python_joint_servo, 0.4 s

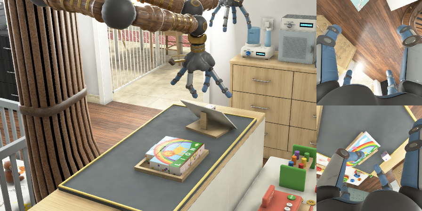R joints 27 86 -106 101 83 -71 2, 645 -11 168, 1 8 -100, 28 96 8, 47, tips 0 -33 179, 139 0 163, 0 33 179, -142 0 161. L joints 14 65 60 81 -58 -112 9, 575 756 289, 0 0 -100, 0 -100 0, 195, tips 0 110 179, 110 0 179, 0 -110 179, -110 0 179. Torso joints 467. Base. Camera 1180 -1656 801, -38 85 -37, 92 39 -4
right.servo_j([0.475, 1.503, -1.847, 1.766, 1.449, -1.233, 0.031])
right.gripper.move(0.047)
right.move_thumb(0.000, -0.033, 0.179)
right.move_index(0.139, 0.000, 0.163)
right.move_middle(0.000, 0.033, 0.179)
right.move_ring(-0.142, 0.000, 0.161)
left.servo_j([0.240, 1.140, 1.044, 1.413, -1.015, -1.963, 0.150])
left.gripper.move(0.195)
left.move_thumb(0.000, 0.110, 0.179)
left.move_index(0.110, 0.000, 0.179)
left.move_middle(0.000, -0.110, 0.179)
left.move_ring(-0.110, 0.000, 0.179)
torso.move(0.467)
base.move(0.000, 0.000, 0.000)

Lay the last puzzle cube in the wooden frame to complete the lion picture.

right.servo_j([0.184, 1.404, -1.873, 1.487, 1.418, -1.244, 0.102])
right.gripper.move(0.046)
right.move_thumb(0.000, -0.032, 0.179)
right.move_index(0.146, 0.000, 0.157)
right.move_ring(-0.145, 0.000, 0.158)
left.servo_j([0.238, 1.140, 1.043, 1.416, -1.016, -1.966, 0.149])
